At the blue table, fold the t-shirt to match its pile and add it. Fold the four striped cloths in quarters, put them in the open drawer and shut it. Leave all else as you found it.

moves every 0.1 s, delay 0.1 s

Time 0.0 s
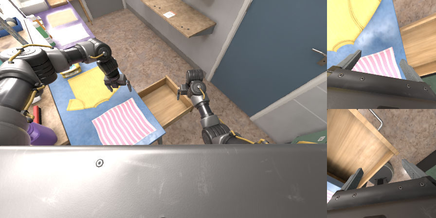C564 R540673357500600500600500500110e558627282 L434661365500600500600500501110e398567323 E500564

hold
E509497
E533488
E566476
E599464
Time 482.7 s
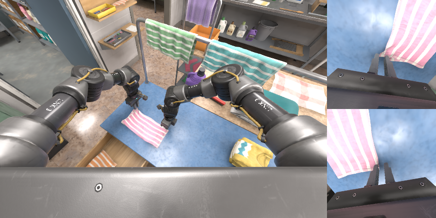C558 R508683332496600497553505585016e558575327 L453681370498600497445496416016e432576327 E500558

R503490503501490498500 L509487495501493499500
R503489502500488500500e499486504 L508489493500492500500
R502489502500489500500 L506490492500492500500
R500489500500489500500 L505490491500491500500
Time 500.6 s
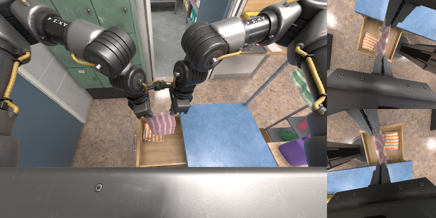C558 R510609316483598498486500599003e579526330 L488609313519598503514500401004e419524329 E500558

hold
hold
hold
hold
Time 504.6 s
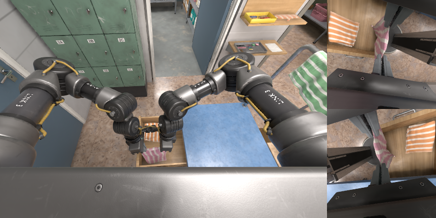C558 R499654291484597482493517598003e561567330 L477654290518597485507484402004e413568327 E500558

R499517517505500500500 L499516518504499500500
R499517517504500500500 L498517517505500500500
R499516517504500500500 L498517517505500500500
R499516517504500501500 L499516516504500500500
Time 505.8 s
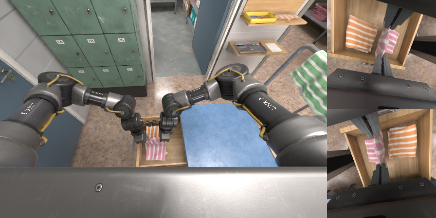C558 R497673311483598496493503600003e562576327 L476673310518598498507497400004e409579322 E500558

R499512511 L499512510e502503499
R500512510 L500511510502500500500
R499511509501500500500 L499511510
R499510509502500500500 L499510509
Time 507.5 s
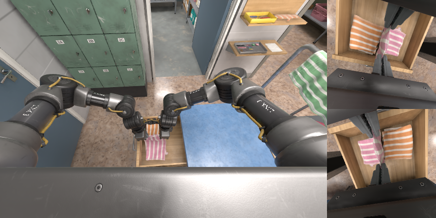C558 R497677316483598498493501600003e562578327 L476677314518598500507499400004e409580321 E500558

R500475492498500500500 L501475492498500500500
R500473493497500500500e500480506 L501473493497500500500e501480507
R500471495497500499500 L501471495497500500500
R500471497497500499500 L500471497497500500500
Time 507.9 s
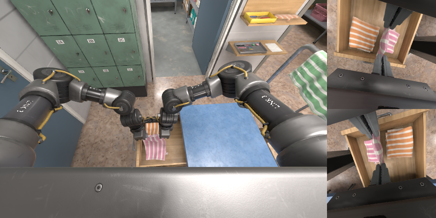C558 R497667313483598495493504600003e563572329 L476667311518598497507496400004e408574324 E500558

R500471498 L500471499
R500471499498500500500 L500471499498500500500
R501473500498500500500 L501473499498500500500
R500475500498500500500 L500475499498500500500
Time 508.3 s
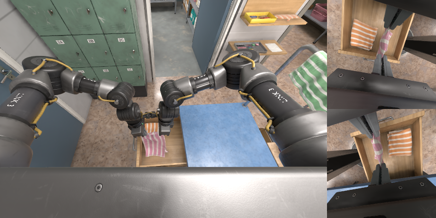C558 R497655312484598492493507600003e563563331 L476655310518598494507493400004e408565326 E500558

R500478500498500500500 L500478500498500500500
R499481500498500500500 L500481500498500500500
R500486500 L500486500
R500489500 L500490500
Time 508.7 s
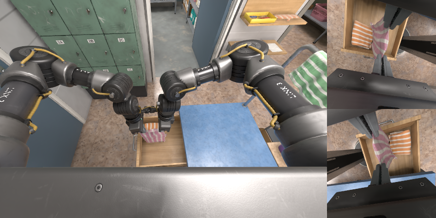C558 R497646312483598489494510599003e564557332 L476646310518598492507490401004e407558327 E500558

L500494499499500500500
R500498499
hold
hold
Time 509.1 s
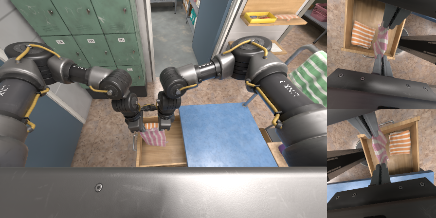C558 R497643312484598489493510599003e565555332 L476643310518598490507489401004e407556327 E500558

hold
hold
hold
hold
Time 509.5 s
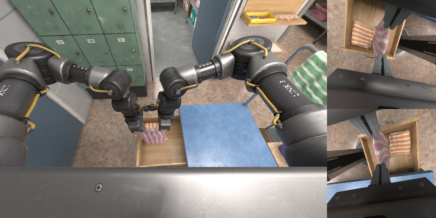C558 R497643312484598489493510599003e565555332 L476643310518598490507489401004e407556327 E500558

hold
hold
hold
hold
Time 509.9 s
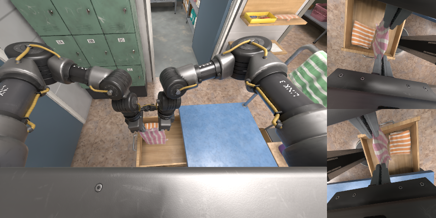C558 R497643312484598489493510599003e565555332 L476643310518598490507489401004e407556327 E500558

hold
hold
hold
hold
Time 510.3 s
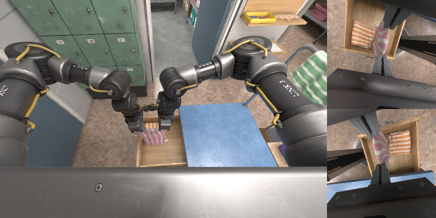C558 R497643312484598489493510599003e565555332 L476643310518598490507489401004e407556327 E500558

hold
hold
hold
hold
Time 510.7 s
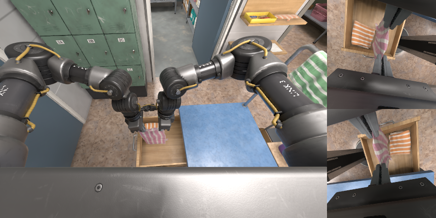C558 R497643312484598489493510599003e565555332 L476643310518598490507489401004e407556327 E500558

hold
hold
R500504502 L500504502
R500508504 L500508504e501502500
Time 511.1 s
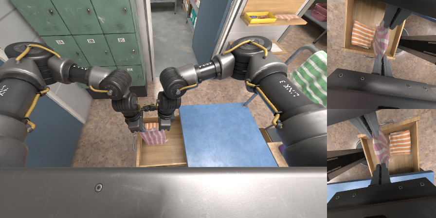C558 R497643312484598489493510599003e565555332 L476643310518598490507489401004e407556327 E500558

R500511504 L500512505
R500512503e499506499 L500512504501500500500
R500512501e498506499 L499512500
R500511497e500507499 L500512497
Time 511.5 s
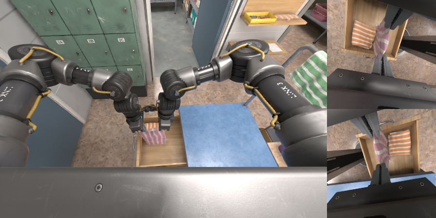C558 R497647313484598488494511599003e564558332 L476647312518598491507489401004e407558327 E500558

R501511491e501509499 L501512492
R501512487 L501512487
R502513484 L501512483
R502513482 L502512482
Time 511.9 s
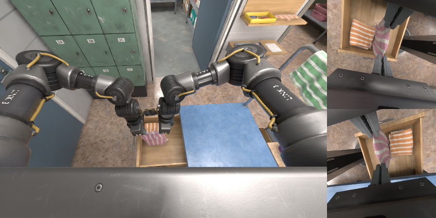C558 R497652311484598489494510599003e564561331 L476652309518598491507490401004e408563327 E500558

R502513482499499500500 L502514482
R501514483 L501514483499500500500
R501515483499500500500 L500515484
R501515484499500500500 L501515484499500500500
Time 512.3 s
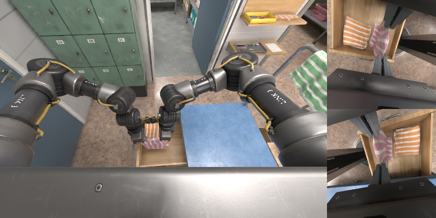C558 R498658303484598488493511599003e563567330 L477658302518598491507489401004e409569326 E500558

R501515484498500500500 L501516484498500500500
R501515484 L501516484
R501516484499500500500 L501515484499500500500
R501515484499500500500 L501515484499500500500
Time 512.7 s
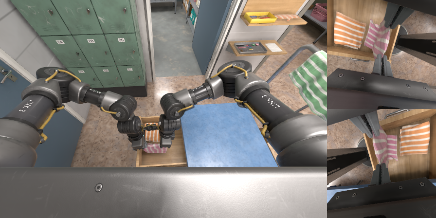C558 R498664297484598486493513599003e562573328 L477664296518598489507487401004e410576324 E500558

R502515485498500500500 L501515485
R501515485 L501515486499500500500
R501514487499500500500e498512495 L501514486498500500500
R501513487499500500500e497509496 L501513487
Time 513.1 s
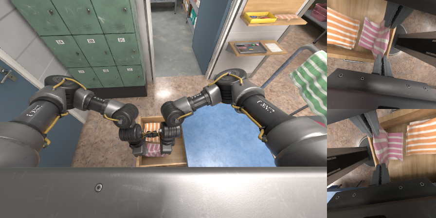C558 R499670291484597484493515599003e562580326 L477670289518598487507486401004e411583321 E500558

R501512488499500500500 L501513488
R501512488499500500500 L501512489499500499500
R501511489499500500500 L500511490e501507496
R501509491 L500510491499500500500e502507497
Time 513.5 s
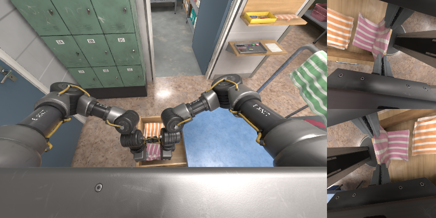C558 R499676285484597483493516598003e561584324 L478676284518597486507484401004e412588318 E500558

R501509492499500500500 L501509492
R501508493 L501507493
L500504496
hold
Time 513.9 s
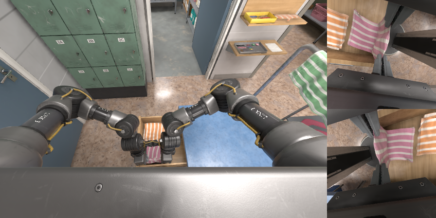C558 R500679282484597482493517598003e561588322 L478679281518597485507483402004e412591317 E500558

L500500499
hold
hold
R500503500 L500503500499500500500
R500507500499500500500 L501506500
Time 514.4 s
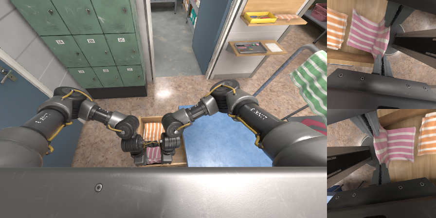C558 R500680282484597482493518598003e561588322 L478680280518597485507483402004e412591317 E500558

R501509500499500499500 L501509501499501499500
R501510501499501499500 L501510502499501499500
R501511502 L500511502499500499500
R501512503499501499500 L500511502499500499500
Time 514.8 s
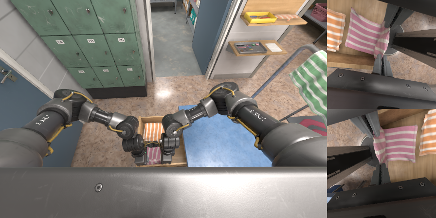C558 R500683282485597480494519598003e561590321 L478684281519597483506482402004e412593315 E500558

R501513503 L501512503498500499500
R501513503499500499500 L502513504498501499500
R501514504498500499500 L501514505498501499500
R501514505498501499500 L501514505498501498500
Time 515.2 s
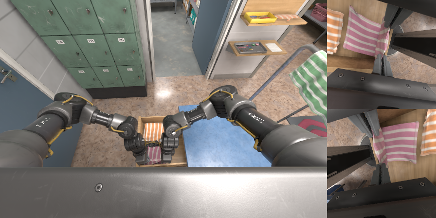C558 R500689283486597479495521598003e561593319 L479689282520596480505479402004e411596314 E500558

R501514507498501498500 L501514507
R501514509498501498500 L501514509498501498500
R501514510498501498500 L502514511498501498500
R501515510498501498500 L501515512498501498500
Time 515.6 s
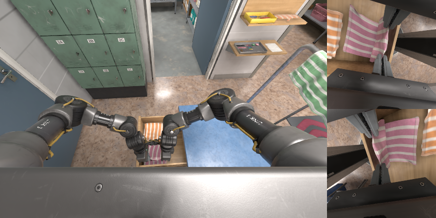C558 R501695287488596476497524597003e560595318 L479695286522595477503476403004e410598312 E500558

R501514511498501499500 L502514512498501498500
R501514511498501499500e493502498 L501514513498501498500e507501501
R501514512498501499500 L501514513498500499500
R501513512498501499500 L500513513498500500500
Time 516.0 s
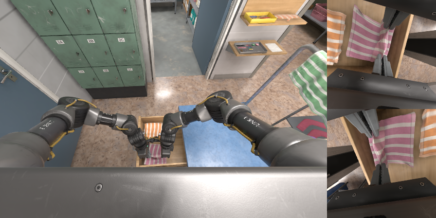C558 R501701291490596473498527596003e558597316 L480701291524593474501473404004e412600311 E500558

R500513513498501500500 L500513513498501500500
R500512513498501500500 L500512514498501499500
R501511513498501499500 L500511513498501499500
R500509513 L500509513498500500500
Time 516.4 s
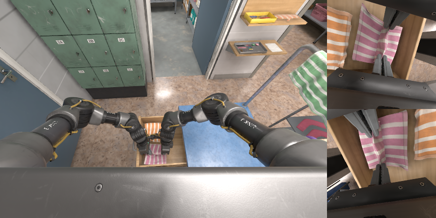C558 R501706296490595470500530595003e555599315 L479706296525592471500470405004e416601312 E500558

R499508513499500500500 L500508513
R500507513 L500507513
R500506512 L500506512
R499505511 L500506511
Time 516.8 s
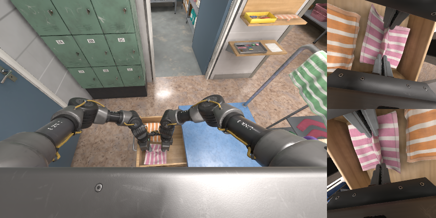C558 R501710302490595469500531595003e551600313 L480709302525592470500469405004e420602312 E500558

R499505510 L499505510
R500504510 L499504510
R500503509 L499503509
R499502507 L500502507
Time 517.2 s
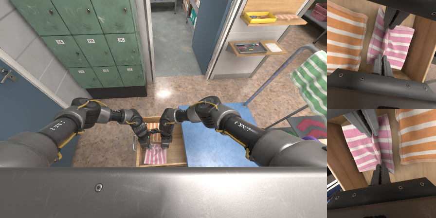C558 R501711306490595469500531595003e548601312 L479711306525592470500469405004e422602312 E500558

R500501504 L500501504
hold
hold
R500500500 L500500500
hold
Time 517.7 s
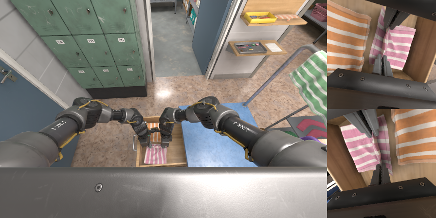C558 R501712308490595469500531595003e547601312 L479712308524592470500469405004e423602312 E500558

hold
R500500500500500500515 L500500500500500500514
hold
hold
hold
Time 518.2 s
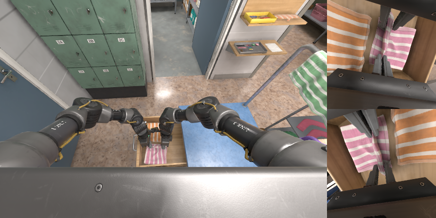C558 R501712308490595469500531595018e547601312 L479712308525592470500469405011e423602312 E500558

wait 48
R500500501501500500500 L500500501501500500500
R500500503503500500500 L500500503503500500500
R499501505506500500500 L500500505506500500500
R499501507508500501500 L499500507507501500500
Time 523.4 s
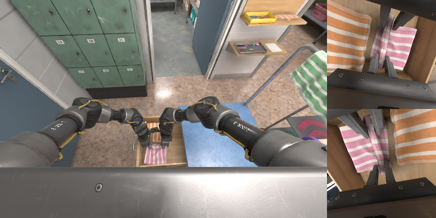C558 R501712308490595471500529596018e547601312 L479712308524593471500471404018e423602312 E500558

R499500508508500501500 L499500508508501501500
R500500509509500500500 L499500509509500501500
R500500509509500500500e509503500 L500500508509500500500
R500500508508500501500e510503500 L499500508509500500500
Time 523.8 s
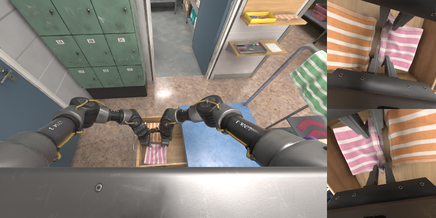C558 R500712311489598482500518598018e550600313 L479712311523595482499481402018e421601312 E500558

R499500508508501501500 L499500509508500501500
R499499509508500501500 L500499509507500501500
R499499508507500501500 L500499508507500500500
R500500507506500500500 L500499507506500500500e498498501
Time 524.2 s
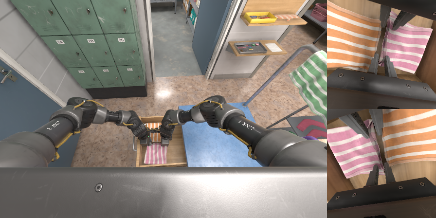C558 R500712315488599493500507600018e553601313 L479712315523597493499493400018e419601312 E500558

R499498506505500500500 L499498506505500500500e499497502
R499493505 L499493506
R500488506 L499488505
R500485505 L500484505
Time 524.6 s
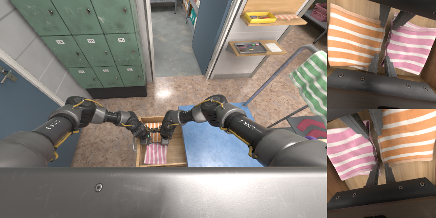C558 R500711318488599500500500600018e554600314 L478711317523597499499500400018e417600313 E500558

R500482504 L500482504
R501478502 L500478502
R501475500 L499475501
R502472499 L498473500
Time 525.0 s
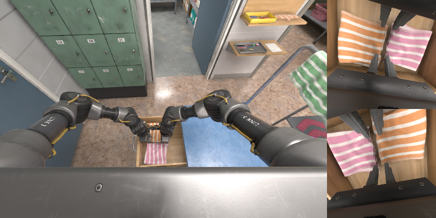C558 R500704319488599500500500600018e557596317 L478703319523597499499500400018e415595315 E500558

R503471499e509481512 L498471499e491481509
R505469500e510478513 L497469499
R506468499 L496468499
R507467499 L495468499
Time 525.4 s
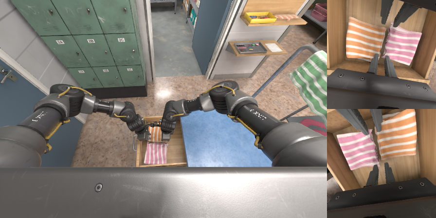C558 R501692319488599500500500600018e561588322 L477691319523597500499500400018e410588318 E500558

R508467499 L495467499500500501500
R510468499 L494468499500499502500
R512469499500499499500 L493469499500499503500
R514470499e512477508 L492470499500499503500e498475509
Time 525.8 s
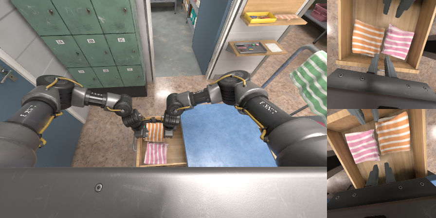C558 R505678319488599500500500600018e567580326 L475678319522598500500500400018e406579321 E500558

R515472499e513477507 L492472498500500503500e499475508
R516474499 L491473498500500503500
R516476499 L491476498500500503500
R515479499500499499500 L492479499499499503500
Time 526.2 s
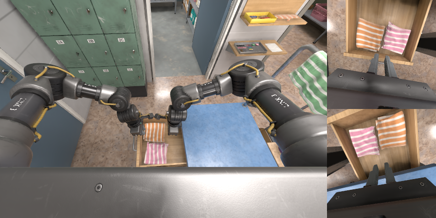C558 R511666318489599500499499600018e572571329 L472666318518598500501500400018e405570324 E500558

R514481500 L493482498
R512485500 L493484499500500502500
R509488500 L494488499
hold
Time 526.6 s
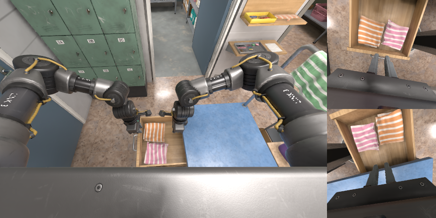C558 R516658318489599501498499600018e578565330 L468658317515599500501500400018e403564325 E500558

hold
R500500500 L500500500
hold
hold
R501494500 L500494500
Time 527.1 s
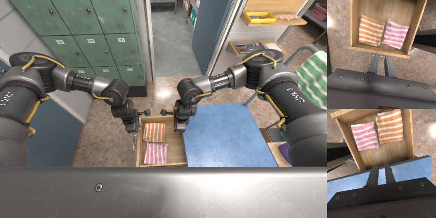C558 R518657318490599500498500600018e579564330 L468657317514599500501500400018e403562325 E500558

R502487501501501499500 L501487501501500501500
R503480502502501498500 L501479503503501502500
R503475503503501498500 L501475503503501503500
R504470503 L501470503
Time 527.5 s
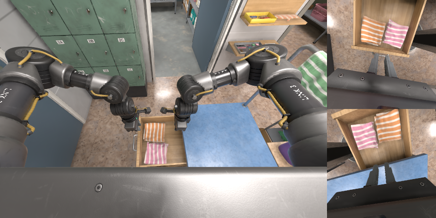C558 R519651319491600502500498600018e579560330 L468651318512599503500503400018e404559326 E500558

R504467504502501499500e499468503 L501467503502501502500
R505464504502501498500e495457503 L501464504503501502500
R505461504503501498500e494453501 L501462505503501502500
R506459504502501498500e500455498 L501460505502500503500e507460503
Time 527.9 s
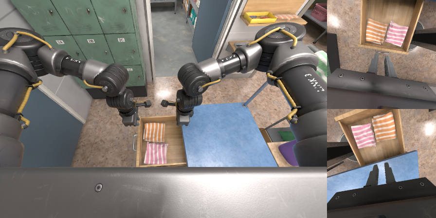C558 R520637320493600506501494600018e578547332 L468637320510599506499506400018e406547328 E500558

R506458505502501499500e505459496 L501457505502500503500e508453500
R506457505502501499500e505458494 L502456505502501502500e510446495
R507457505502501499500e502451490 L502457505502501502500e507450492
R506457505502501498500e502450488 L501458505502501502500e505456490
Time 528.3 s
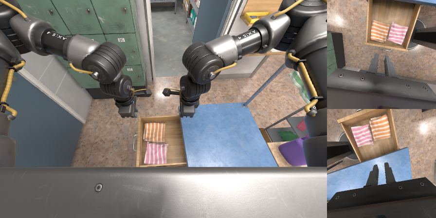C558 R523619322495599509502491600018e579529330 L469619322507599509498509400018e410529328 E500558

R505459504502501498500e504458487 L500459504502501502500e503463490
R504461504502501498500e505466487 L500461504502501502500
R504464504502501499500e506470487 L501464504502501502500e504466488
R505468504502501499500 L502468504502500502500e506462485
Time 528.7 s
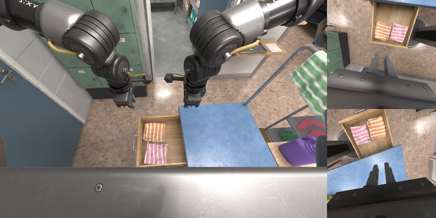C558 R525603324498599513503488599018e581510325 L469603324504599512497512401018e411512324 E500558

R505471504502501499500 L502471504503500502500e506466485
R504476503503501498500e500476487 L501476503503501502500e505475488
R502480502503501498500e496474486 L500480502502501502500
R500488501e496480489 L499487502
